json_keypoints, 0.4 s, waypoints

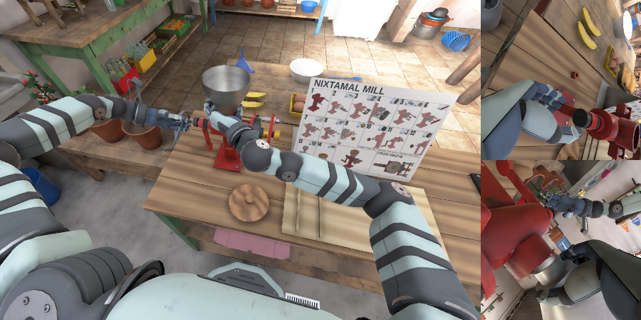R 532 151 259, 100 10 -1, -10 99 -7, 55, tips 15 4 105, 18 66 105, 4 77 105, -10 83 102. L 538 303 169, 1 -100 0, -53 -1 85, 44, tips 13 -11 105, 17 -68 105, 3 -68 105, -11 -68 102. Base. Camera 126 19 606, 56 13 -82, 23 -97 0
{"right": {"points": [412.6, 139.5, 260.2, 535.6, 113.6, 262.0, 528.4, 188.2, 256.4], "thumb": [14.8, 4.0, 104.7], "index": [18.2, 66.2, 105.2], "middle": [3.5, 77.3, 105.1], "ring": [-10.4, 82.6, 102.4]}, "left": {"points": [536.6, 422.9, 168.8, 520.7, 302.7, 195.6, 554.7, 303.1, 141.6], "thumb": [12.6, -11.3, 104.8], "index": [17.5, -67.8, 105.3], "middle": [3.3, -67.7, 104.8], "ring": [-10.8, -67.9, 102.2]}, "base": [0.0, 0.0, 0.000]}

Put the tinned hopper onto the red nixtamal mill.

{"right": {"points": [414.2, 131.9, 264.5, 536.5, 114.2, 259.7, 530.1, 173.9, 254.0], "thumb": [11.8, 39.0, 97.7], "index": [17.8, 47.3, 101.2], "middle": [3.8, 66.6, 104.2], "ring": [-10.3, 76.9, 103.1]}, "left": {"points": [536.3, 423.3, 168.6, 520.5, 303.1, 195.4, 554.5, 303.5, 141.4], "thumb": [12.5, -11.3, 104.8], "index": [18.0, -68.4, 105.2], "middle": [3.6, -68.3, 104.8], "ring": [-10.7, -68.1, 102.2]}, "base": [-0.1, 0.0, 0.000]}
